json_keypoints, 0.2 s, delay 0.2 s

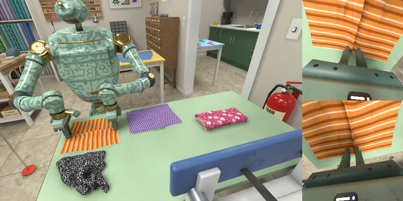R 465 -129 813, 0 0 -100, 100 -6 0, 16. L 475 109 813, 0 0 -100, -100 4 0, 20. Base. Camera 1131 165 1338, -84 19 -51, 25 97 -5
{"right": {"points": [464.9, -128.9, 933.1, 446.9, -128.5, 813.2, 482.4, -130.4, 813.1]}, "left": {"points": [475.0, 109.2, 933.1, 455.2, 110.0, 813.1, 495.5, 108.2, 813.2]}, "base": [0.0, 0.0, 0.000]}

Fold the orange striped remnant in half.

{"right": {"points": [464.6, -129.4, 930.6, 449.8, -129.2, 810.7, 478.7, -130.8, 810.6]}, "left": {"points": [474.1, 109.3, 930.6, 458.8, 110.6, 810.5, 491.5, 109.1, 810.8]}, "base": [-0.1, -0.2, 0.000]}
